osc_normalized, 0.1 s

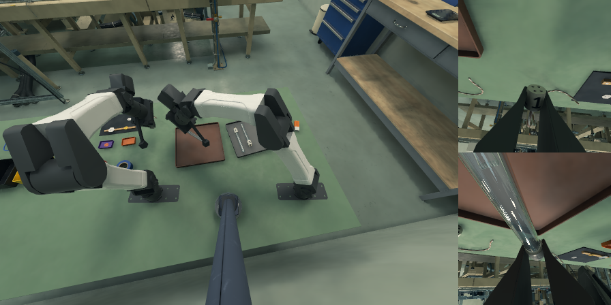R 325 185 71, 39 45 -80, -81 58 -6, 17. L 344 339 81, 52 3 -86, -2 100 2, 18. Camera -95 -1 627, 48 -1 -88, -2 -100 0

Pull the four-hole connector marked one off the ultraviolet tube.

[0.001, 0.010, 0.004, 0.011, -0.001, 0.004, 0.81, 0.003, 0.001, -0.005, 0.002, -0.004, -0.002, 0.79]
